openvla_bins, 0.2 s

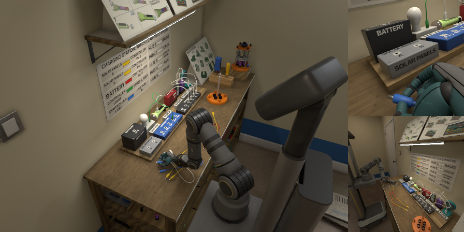R -80 252 1305, -82 53 20, -18 -59 79, 2, tips 14 28 90, 15 47 92, 5 38 53. Base. Camera 1002, 0 -80 -60

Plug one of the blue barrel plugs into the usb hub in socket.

128 115 118 128 128 128 0 128 124 130 127 132 131 128 128 128 128 128 128
